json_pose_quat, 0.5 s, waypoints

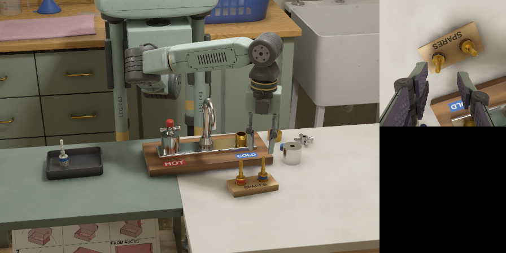R 742 209 124, 0 -1 -100, -29 -96 1, 37. Camera 2087 -123 838, -89 10 -44, 12 99 -2
{"arm": {"position": [0.742, 0.209, 0.124], "rotation": [0.004, 0.989, -0.149, -0.002], "gripper": 0.037}}

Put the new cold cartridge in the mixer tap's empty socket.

{"arm": {"position": [0.743, 0.216, 0.070], "rotation": [0.001, 0.989, -0.149, 0.000]}}
